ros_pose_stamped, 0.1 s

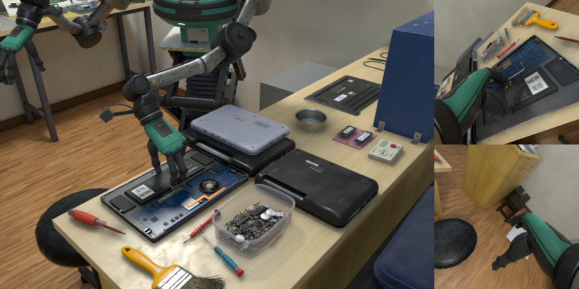R 438 -414 185, 1 0 -100, 97 -25 1, 96, tips 15 -12 123, 21 106 124, 4 106 125, -13 107 122, -28 104 102. L 632 81 28, -1 -2 -100, -48 -88 2, 50, tips 14 -14 125, 23 -77 126, 7 -80 125, -10 -43 57, -22 -42 52. Base. Camera 1368 399 584, -83 -21 -51, -23 97 -2
right_pose: {position: {x: 0.4378, y: -0.4136, z: 0.1850}, orientation: {x: 0.790, y: 0.613, z: 0.006, w: 0.004}}
right_gripper: {position: 0.0960}
right_thumb: {thumb_x: 0.0150, thumb_y: -0.0120, thumb_z: 0.1231}
right_index: {index_x: 0.0211, index_y: 0.1056, index_z: 0.1242}
right_middle: {middle_x: 0.0040, middle_y: 0.1063, middle_z: 0.1253}
right_ring: {ring_x: -0.0125, ring_y: 0.1067, ring_z: 0.1216}
right_little: {little_x: -0.0281, little_y: 0.1044, little_z: 0.1022}
left_pose: {position: {x: 0.6324, y: 0.0814, z: 0.0278}, orientation: {x: 0.968, y: -0.250, z: -0.002, w: 0.009}}
left_gripper: {position: 0.0499}
left_thumb: {thumb_x: 0.0136, thumb_y: -0.0137, thumb_z: 0.1246}
left_index: {index_x: 0.0231, index_y: -0.0771, index_z: 0.1256}
left_middle: {middle_x: 0.0067, middle_y: -0.0802, middle_z: 0.1251}
left_ring: {ring_x: -0.0102, ring_y: -0.0427, ring_z: 0.0567}
left_little: {little_x: -0.0218, little_y: -0.0420, little_z: 0.0516}
base: {forward: 0.0000, left: 0.0000, turn_left: 0.000}

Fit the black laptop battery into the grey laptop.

right_pose: {position: {x: 0.4399, y: -0.4137, z: 0.1844}, orientation: {x: 0.790, y: 0.613, z: 0.005, w: 0.003}}
left_pose: {position: {x: 0.6315, y: 0.0818, z: 0.0195}, orientation: {x: 0.968, y: -0.249, z: -0.008, w: 0.016}}
left_gripper: {position: 0.0352}
left_thumb: {thumb_x: 0.0165, thumb_y: -0.0374, thumb_z: 0.1203}
left_index: {index_x: 0.0228, index_y: -0.0674, index_z: 0.1240}
left_middle: {middle_x: 0.0062, middle_y: -0.0680, middle_z: 0.1225}
left_ring: {ring_x: -0.0104, ring_y: -0.0429, ring_z: 0.0569}
left_little: {little_x: -0.0213, little_y: -0.0417, little_z: 0.0522}
base: {forward: 0.0001, left: -0.0001, turn_left: 0.000}
